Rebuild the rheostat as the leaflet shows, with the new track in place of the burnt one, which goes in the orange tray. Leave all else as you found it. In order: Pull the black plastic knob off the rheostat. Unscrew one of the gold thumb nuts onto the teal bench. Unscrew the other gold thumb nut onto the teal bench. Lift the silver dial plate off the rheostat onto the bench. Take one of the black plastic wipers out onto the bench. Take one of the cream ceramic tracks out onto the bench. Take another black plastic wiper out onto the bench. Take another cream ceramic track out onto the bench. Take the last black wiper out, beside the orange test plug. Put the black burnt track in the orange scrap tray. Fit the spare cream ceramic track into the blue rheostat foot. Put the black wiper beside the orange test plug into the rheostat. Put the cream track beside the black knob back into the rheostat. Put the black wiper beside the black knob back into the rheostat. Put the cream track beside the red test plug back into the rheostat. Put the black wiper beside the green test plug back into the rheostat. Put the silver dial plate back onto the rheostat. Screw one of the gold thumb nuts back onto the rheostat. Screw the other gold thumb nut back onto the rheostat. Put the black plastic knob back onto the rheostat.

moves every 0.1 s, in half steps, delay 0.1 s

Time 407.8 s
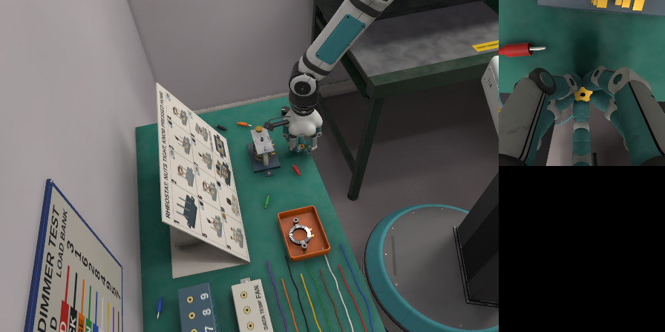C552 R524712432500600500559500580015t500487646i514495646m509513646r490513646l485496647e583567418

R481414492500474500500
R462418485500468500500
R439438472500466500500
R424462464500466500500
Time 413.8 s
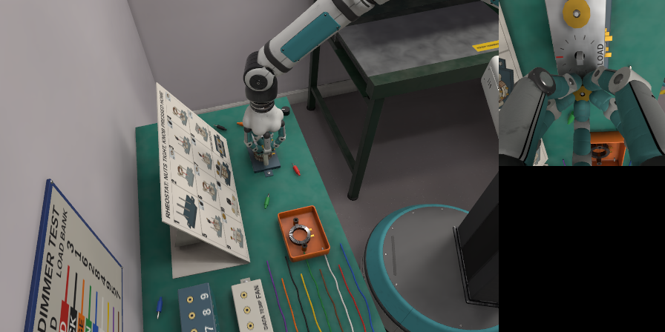C552 R498700420500600500564500423014t500486647i515495646m510512645r491513646l485496646e577574411

R503498500500606500500
R503498500500606500500m488488490
R503498500500604500500
R503498500498604501500
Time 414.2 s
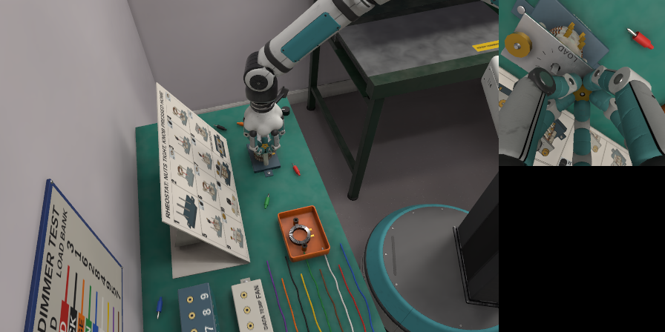C552 R498700420500600500490500401014t500486646i515495646m510512645r491513646l485496646e577574411

R503498500498604501500
R503498500500604500500
R502498499499604498500
R500498500500604500500l515503492
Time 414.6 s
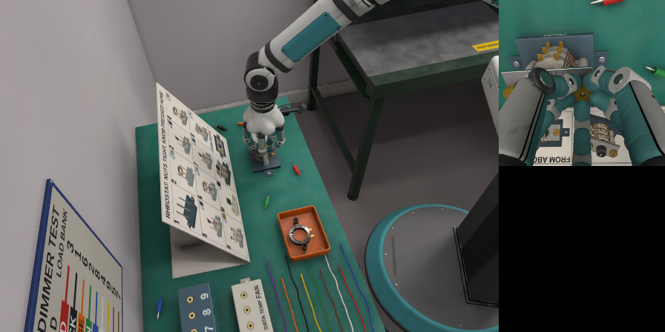C552 R498700420500600500416500445014t500486646i515495646m509513645r491513646l485496646e577574411

R501498502500604500500
R501498502498604501500
R501498502498604501500
R501498502500604500500
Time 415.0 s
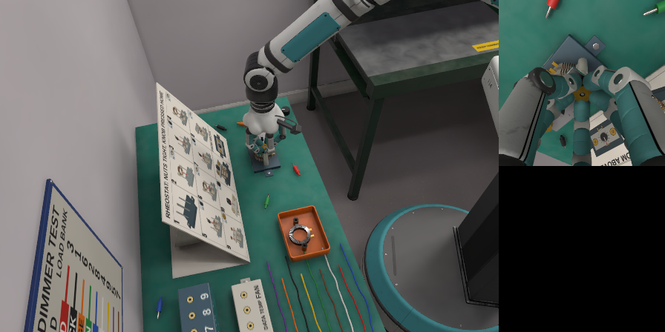C552 R498700420500600500401500511014t500486646i515495646m509513645r491513646l485495646e577574411

R501498502500604500500
R501498502500604500500
R501498502500604500500
R501498502500604500500
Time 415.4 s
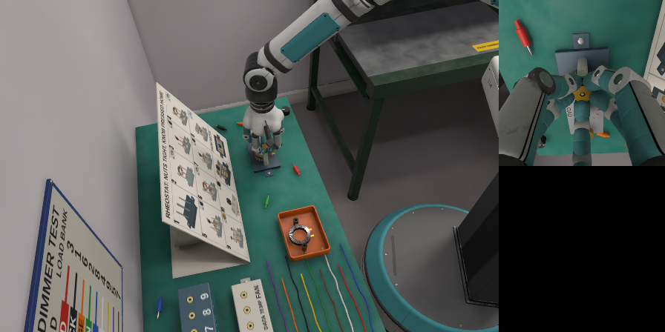C552 R498700420501600500446500584014t500486646i515495646m509513645r491513646l485495646e577574410

R503498503501604502500
R503498503501604502500
R503498503500604500500
R503498503498604501500
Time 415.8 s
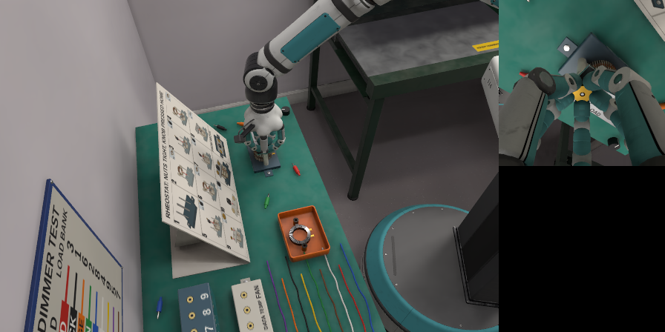C552 R498700420500600500512500599014t500486646i515495646m509513645r491513646l485495646e577574410

R503498503500604500500
R503498503500604500500
R504498502500604500500i486505492m489489491l514505492
R504498502500606500500
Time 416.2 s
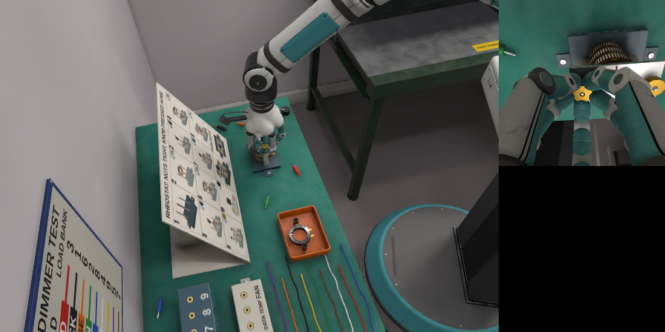C552 R498700420500600499585500553014t500486647i515495646m509513645r491513646l485495646e577574411

R504498502500598500500
R504498502500560500500
hold
R504498502502502499500
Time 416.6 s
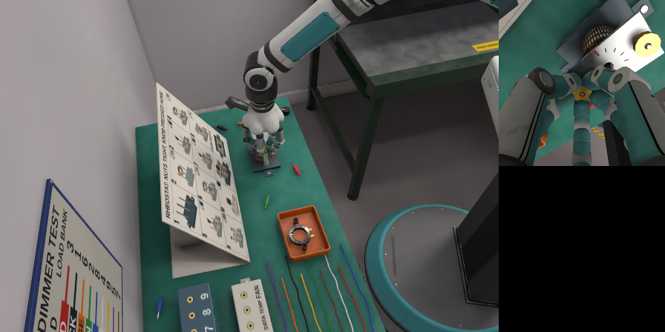C552 R498700420500600499600500509015t500486647i514495646m509513645r491513646l485495646e577574411

hold
Ri486506491r509488491
Rt500507496i490505494m491491494r507491494l511503494
R504496502t500502499i496502498m497497498r503497498l504501498
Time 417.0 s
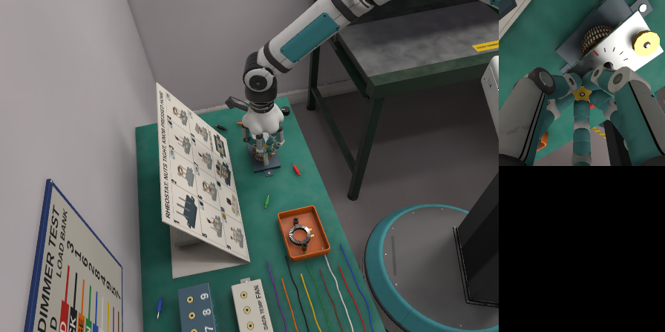C552 R498700420500600500600500509014t500486647i514495646m509513645r490513646l485495646e577574411

R504494502500492500500t500499500i501500500m501500500r500501500l499500500
R504494502500454500500m501500500
R504494502500416500500m501501500r500501500
R503496500500400500500t500500499i501500499l499500499
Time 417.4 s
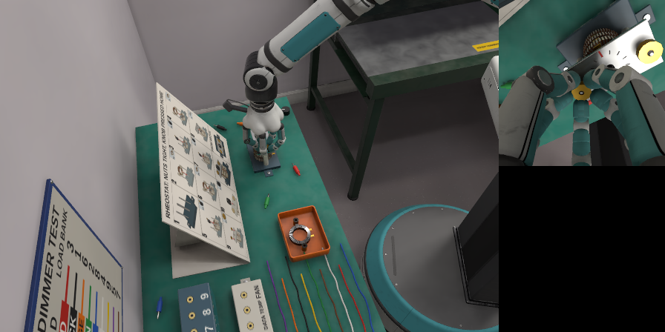C552 R498700420500600500595500532018t500483647i516494646m510513646r489514646l483495647e577573411

R503498500500398500500t500498499i503499500m502503500r499503500l497499500
R503500500500398500500t500498499l497499500
R501498502500398500500r499501500
R501498502500396500500t500498500l499500500
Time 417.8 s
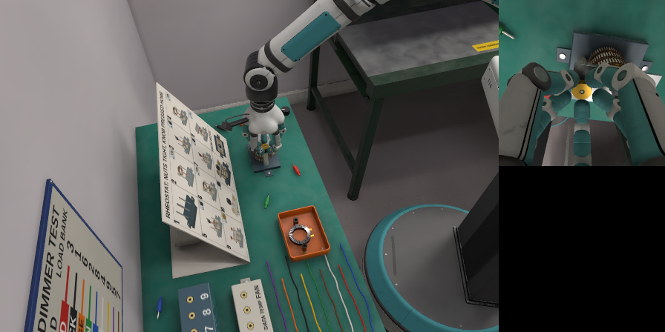C552 R498700420500600500546500589023t500481646i518494646m512516646r488516646l481494647e578573410

R501498502499396498500
R504498502499398498500m499500500
R503498503498398501500r500501500
R501498502498398501500
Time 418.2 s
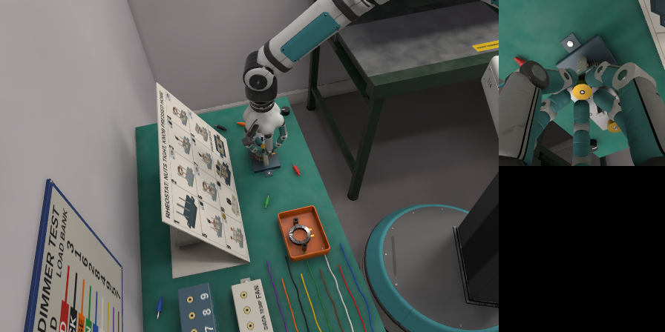C552 R498700420500600500470500595024t500480646i519494646m512516646r488516646l480494647e577574410

R501498502500398500500
R503498500500398500500m501500500
R503498500500396500500
R501498502500396500500
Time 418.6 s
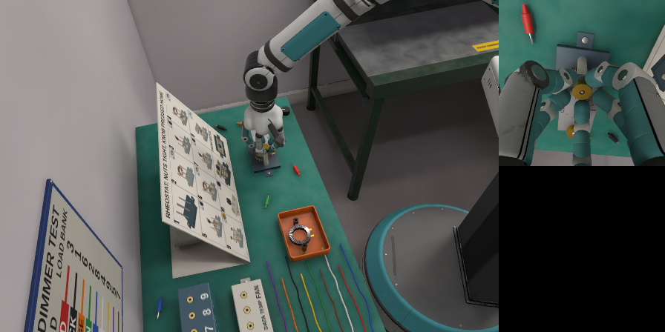C552 R498699420500600500411500546024t500480646i519494646m512516646r488516646l480494647e578573411

R501498502500398500500
R503498503500398500500
R504498502500398500500
R503498500500398500500
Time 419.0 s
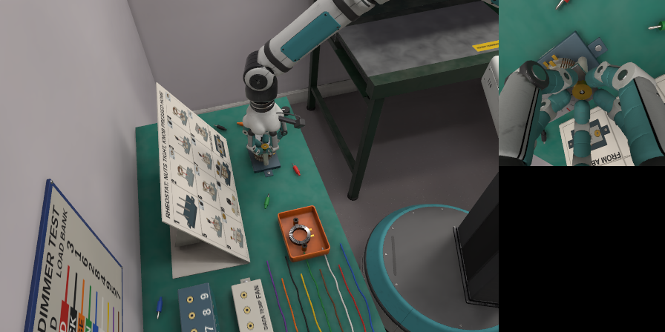C552 R498700420500600500404500470025t500480646i519494646m512516646r488516646l480494647e577573411

R501498502500398500500
R501498502500396500500
R501498502500396500500
R503498500500398500500
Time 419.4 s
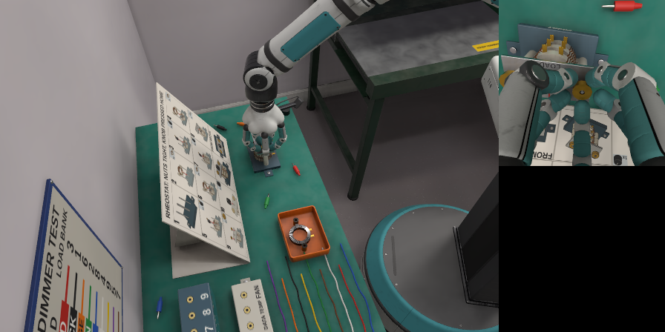C552 R498699420500600500453500412025t500480646i519494646m512516646r488516646l481494647e577573411

R503498500500398500500
R501498502500398500500
R501498502500398500500
R504498502498398501500
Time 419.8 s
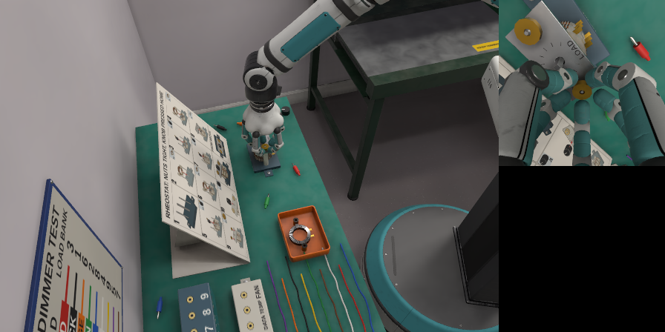C552 R498700420500600500529500404025t500480646i519494646m512516646r488516646l481494647e577574410

R504498502498396501500
R503496503500396500500
R501498502500404500500
R501498502500442500500
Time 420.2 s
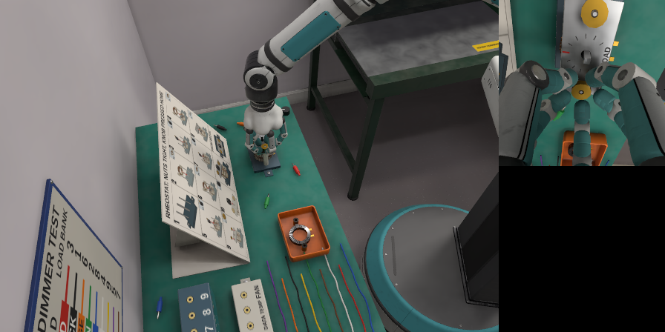C552 R498699420500600500588500452025t500480646i519494646m512516646r488516646l481494647e578573411

R503498500500480500500
hold
hold
R501500502t500502500i499501500m499500500r500499500l502500500
R501504502500502500500t500505500i496502500m497497500r502497500l505501500
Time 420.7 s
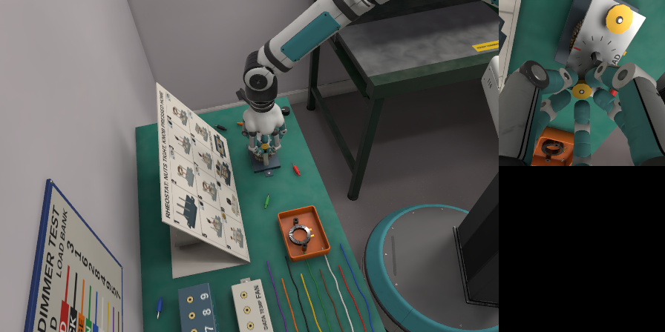C552 R498699420500600500595500468025t500480646i519494646m512516646r488516646l481494647e577573410

hold
R503498503500508500500t500505500i495501500m498497500r502497500l505502500
R504496502500544500500t500499500i495501500m498496500r502497500l505502500
R504498502500582500500t500503499i497501499m499498499r501498499l503501498
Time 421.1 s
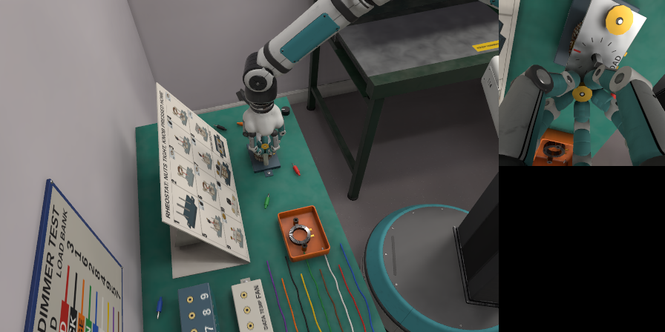C552 R498700420501600500594500465019t500483647i516495647m510514647r490514647l484495647e577574411

R503498500500600500500t500507496i492504495m495494496r505493495l509502494
R501500502500604500500t500512494i487506491m492490492r507489492l515503490
R501498502500602500500t500512493i486507490m491490492r508487491l516504490
R503496500501602502500t500510494l515503491
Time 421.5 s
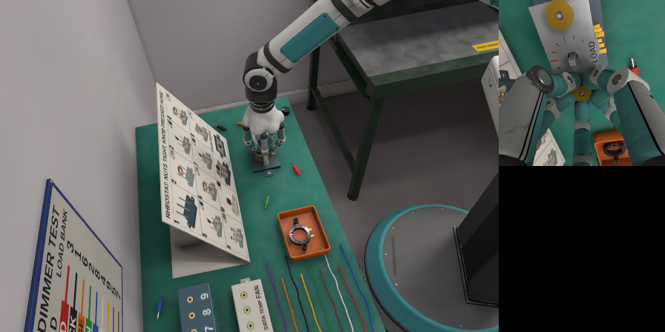C552 R498700420501600500549500413016t500484646i514494647m509513646r491514646l485496646e577574411

R503496500501604502500i487507492m492490493
R501496502500604500500r507487492l516502491
R501496502498602501500i488507492
R501496502498602501500
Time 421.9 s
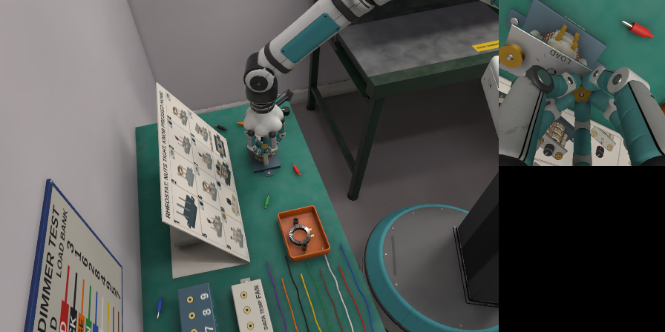C552 R498700420500600500465500406015t500485646i514495646m509513645r491514646l485496646e577574411

R501496502500602500500
R501496502500602500500
R501496502500602500500
R501496502500604500500
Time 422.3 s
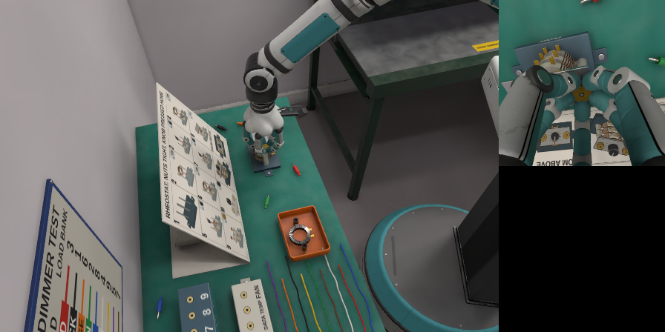C552 R498700420500600500414500449015t500485646i514495646m509513645r491513646l485495646e577574410

R501496502500604500500
R503496503498602501500
R503496503498602501500i488507492m493490493r506487492
R503496503500602500500
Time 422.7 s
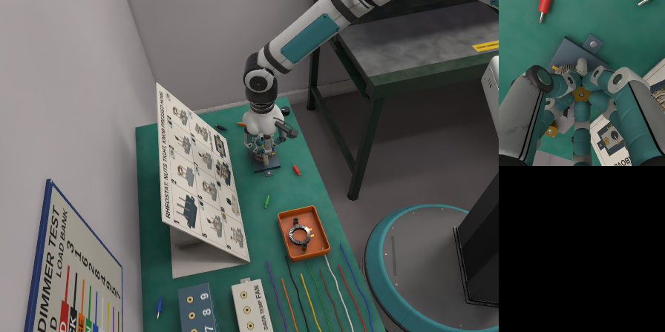C552 R498700420500600500403500525015t500485646i514495646m509513645r491513646l485495646e577574411

R501496502500602500500
R504496502500604500500
R504496502500604500500
R503496503500602500500
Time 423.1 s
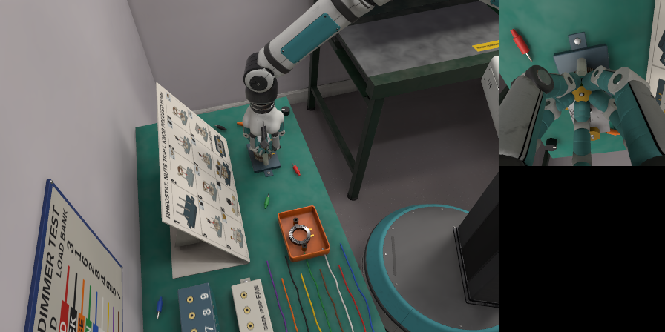C552 R498700420500600500449500586015t500485646i514495646m509512645r490513646l486495646e577574410

R504496502500602500500
R504496502498604501500
R504496502498604501500i487508491l516502491
R503496500500602500500
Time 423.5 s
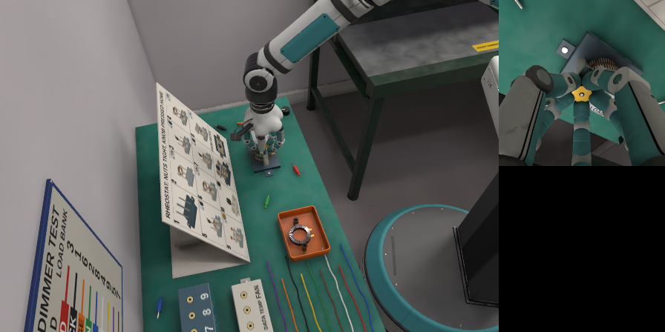C552 R498701420500600500524500597015t500485646i514495646m509512645r490513646l486495646e577574411

R503496500500602500500
R503496500500602500500
R504496502500602500500
R504494502500596500500
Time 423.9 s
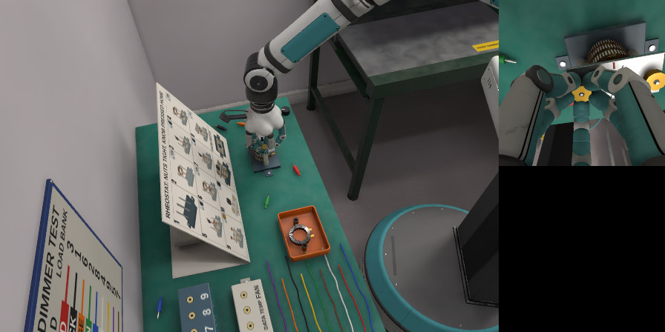C552 R498701420500600500585500552015t500484646i514495646m509513645r490513646l486495646e577574411

R503496500500560500500
hold
R503494500500504500500
hold
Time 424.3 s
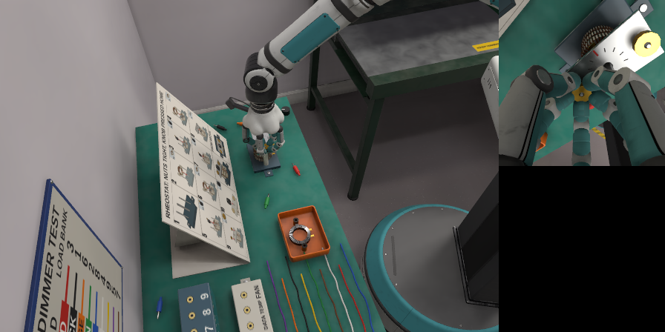C552 R498701420500600500600500509015t500484646i514496646m508513645r490513646l486494646e577574411

hold
R503492500500498500500t500508496i490505494m495493495r505490494l512503493
R503490500500490500500t500503499i497502498m498497499r502497498l504501498
R503490500500456500500t500499500i501500500m500501500r500501500l499500500
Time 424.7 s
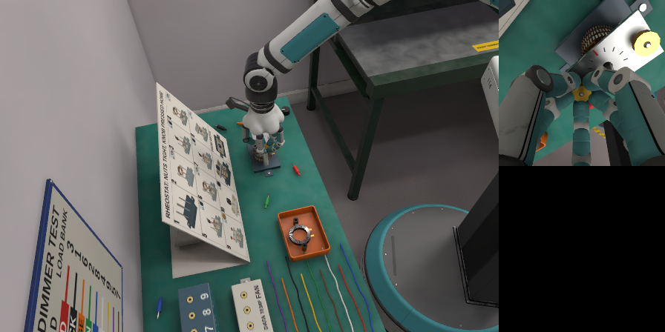C552 R498700420500600500600500510016t500484646i515495646m508513645r490513646l486494646e577574411

R503492500500418500500
R503494503498400501500m501500499r499501500l499500500
R503498503498396501500t500499499i500499499r499501500
R501500502500398500500t500498500i501499500m502501500r498502500l498500500
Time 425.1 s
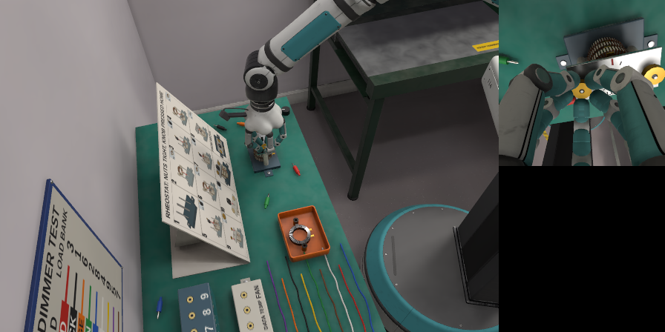C552 R498699420500600500576500565018t500483646i517496647m509514646r489514646l484493647e578573411

R503500500500398500500t500498500i501499499m501501500l498500499
R503498500500398500500i501499500r500501500
R503498503500398500500r501500500
R501498502500396500500
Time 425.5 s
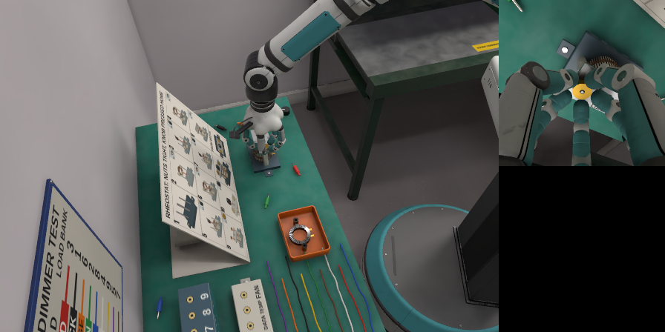C552 R498699420500600500509500600022t500481646i517494646m510515645r488515646l482493646e578573410

R501498502500396500500i501500500m501501500r500500501
R503498500500398500500t500499500i502500501m501501501r499501501l499500501
R504498502500398500500m502501501
R503498503500398500500
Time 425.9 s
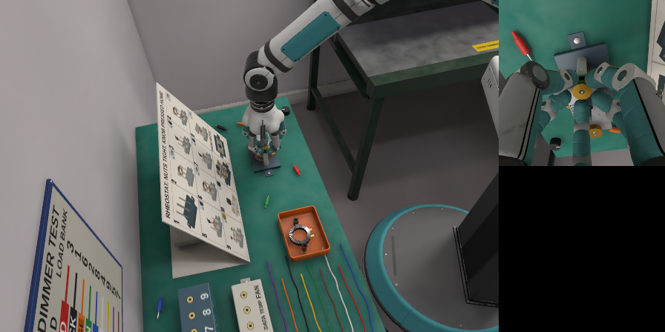C552 R498700420500600500429500570023t500480646i519494646m511516646r488516646l481493647e578573410

R501498502500398500500
R501498502500398500500
R503498500500396500500
R503498500500396500500
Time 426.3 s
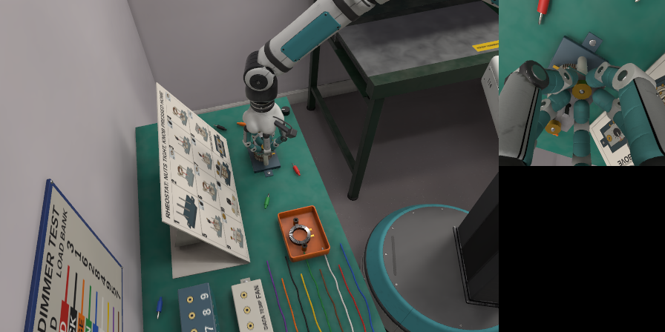C552 R498700420500600500400500509024t500480646i519494647m512516646r488516647l481493647e578573411

R501498502500398500500
R501498502500398500500
R503498503500398500500
R504498502500398500500l499501500
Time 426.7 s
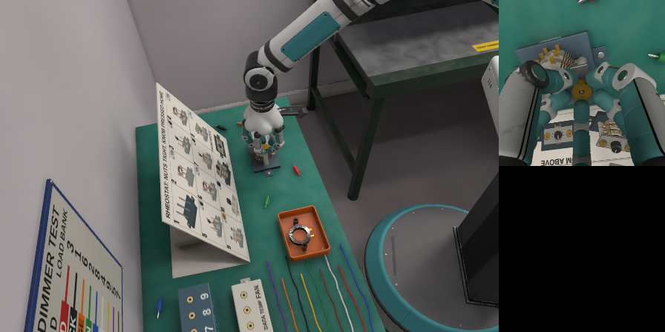C552 R498700420500600500423500436024t500480646i519494647m512516646r488516647l482493647e577573410

R503498500500398500500l499500500
R501498502500396500500
R501498502500396500500
R503498500500398500500
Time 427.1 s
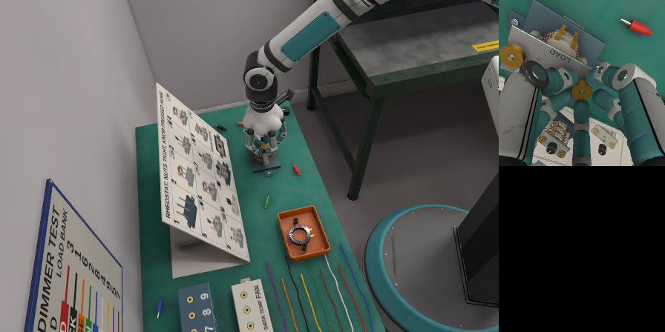C552 R498700420500600500500500400024t500480646i519494647m512516646r488516647l481494647e577574411

R503496500500398500500
R501496502500398500500
R501498502500398500500
R504500502500398500500
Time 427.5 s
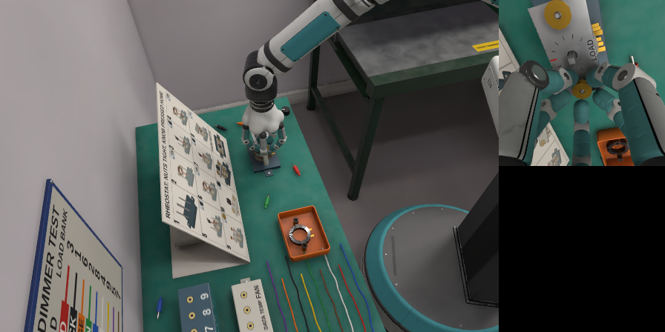C552 R498699420500600500563500422024t500480646i519494647m512516646r488516647l481494647e577573410

R504498502498404501500
R501496502498440501500
hold
R501498502500498500500
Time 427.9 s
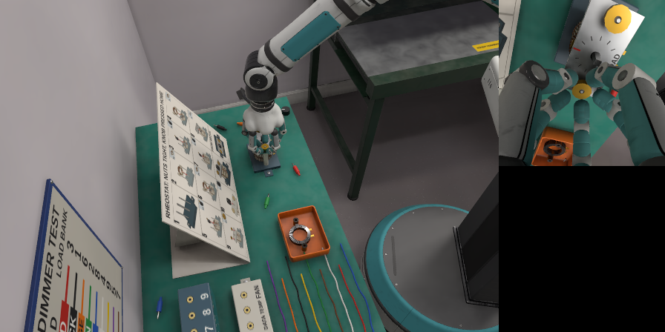C552 R498699420500600500595500467024t500480646i519494647m512516646r488516647l481494647e578573411

R504498502500500500500
hold
R501498502t500501500i498500500m499499500r501499500l502501500
R501502502t500504500i495501500m497497500r503496500l505502500
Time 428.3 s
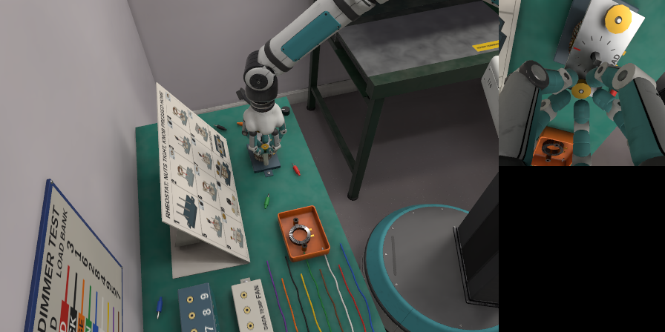C552 R498699420500600500595500468024t500480646i519494647m512516646r488516647l481494647e578573411

R501506502
R503502500500502500500t500504500i495502500m497496500r503496500l505502500
R503498500500510500500t500504500i499500499m500499500r501499499l500500499
R501498502500544500500t500502499i495502497m498497498r503496497l505502497
